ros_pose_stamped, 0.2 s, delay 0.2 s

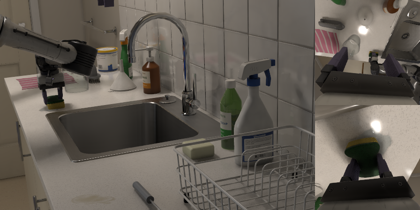R 318 140 937, 1 0 -100, -100 0 -1, 46. L 584 251 1277, 0 0 -100, 0 -100 0, 94. Base. Camera 62 -1848 1432, 31 91 -27, 94 -34 -6
right_pose: {position: {x: 0.3183, y: 0.1399, z: 0.9371}, orientation: {x: -0.705, y: 0.709, z: -0.002, w: 0.005}}
right_gripper: {position: 0.0457}
left_pose: {position: {x: 0.5844, y: 0.2509, z: 1.2767}, orientation: {x: 1.000, y: 0.001, z: 0.000, w: 0.000}}
left_gripper: {position: 0.0940}
base: {forward: 0.0000, left: 0.0000, turn_left: 0.000}

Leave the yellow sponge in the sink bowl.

right_pose: {position: {x: 0.2800, y: 0.1326, z: 0.9328}, orientation: {x: -0.706, y: 0.708, z: 0.001, w: 0.000}}
right_gripper: {position: 0.0438}
left_pose: {position: {x: 0.5837, y: 0.2507, z: 1.2765}, orientation: {x: 1.000, y: 0.001, z: 0.000, w: 0.000}}
base: {forward: 0.0000, left: -0.0001, turn_left: 0.000}
